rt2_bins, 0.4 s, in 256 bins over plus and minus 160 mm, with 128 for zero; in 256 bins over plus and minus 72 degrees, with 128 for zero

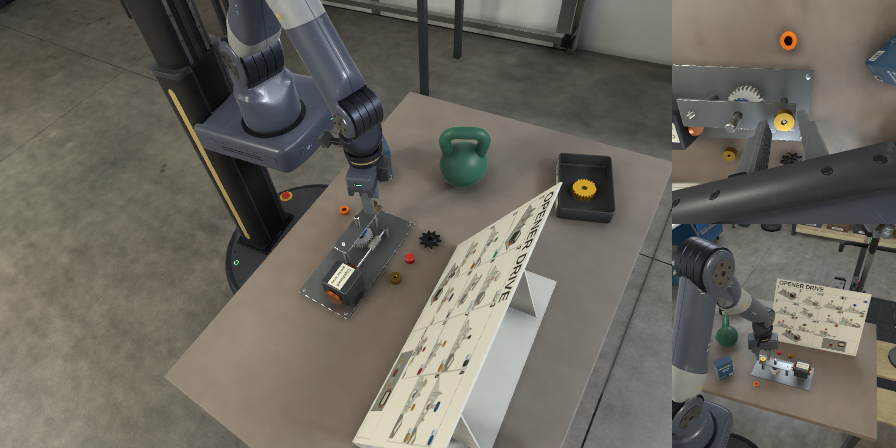R 406 -153 823, 0 0 -100, -23 97 0, 32. Base. Camera 754 -677 1541, -42 48 -77, 86 48 -17

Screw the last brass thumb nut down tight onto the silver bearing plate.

0 152 101 140 128 128 151 174 128 128 128
